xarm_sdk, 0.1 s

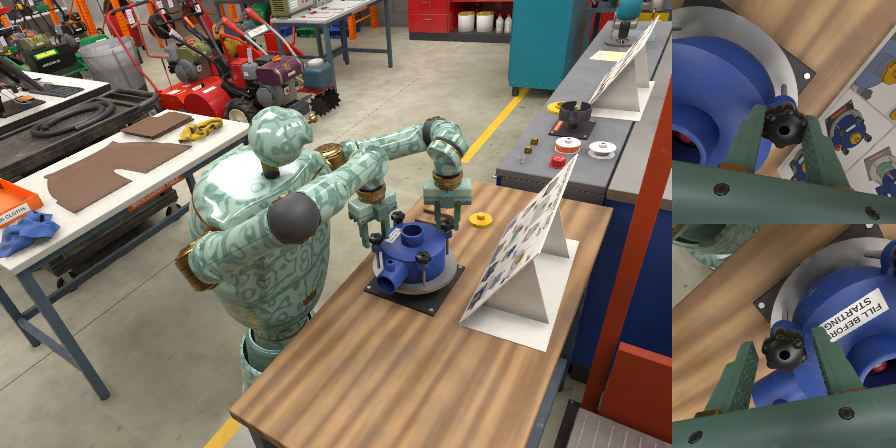R 344 87 1007, 0 -1 -100, 40 92 -1, 48. L 478 212 1006, 0 0 -100, 92 39 0, 32. Base. Camera 879 -692 1717, -53 63 -57, 81 57 -13
right.set_servo_cartesian([343.6, 87.0, 1007.5, -179.6, -0.1, 156.7])
right.set_gripper_position(372)
left.set_servo_cartesian([478.0, 212.1, 1006.2, -180.0, 0.3, 112.9])
left.set_gripper_position(249)
base.move(0.0, 0.0, 0.0)

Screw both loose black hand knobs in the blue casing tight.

right.set_servo_cartesian([344.1, 87.1, 1007.0, -179.6, -0.2, 156.8])
right.set_gripper_position(107)
left.set_servo_cartesian([478.6, 212.2, 1003.7, -179.8, 0.0, 112.9])
left.set_gripper_position(0)
